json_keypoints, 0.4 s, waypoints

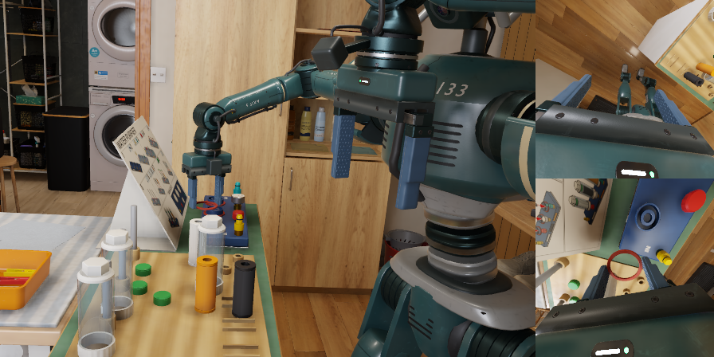R 294 -511 123, 0 0 -100, -99 -17 0, 58. L 362 207 374, 0 0 -100, 0 -100 0, 110. Base. Camera 713 658 515, -43 -87 -25, -90 43 7
{"right": {"points": [294.1, -511.2, 243.2, 332.7, -504.3, 123.2, 255.6, -517.4, 123.2]}, "left": {"points": [362.0, 207.1, 494.0, 362.2, 142.0, 374.1, 361.9, 272.0, 374.0]}, "base": [0.0, 0.0, 0.000]}

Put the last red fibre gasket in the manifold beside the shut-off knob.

{"right": {"points": [252.2, -568.0, 200.1, 286.4, -565.5, 80.1, 218.2, -571.1, 80.1]}, "left": {"points": [361.9, 206.9, 494.3, 362.1, 141.9, 374.4, 361.9, 271.9, 374.3]}}
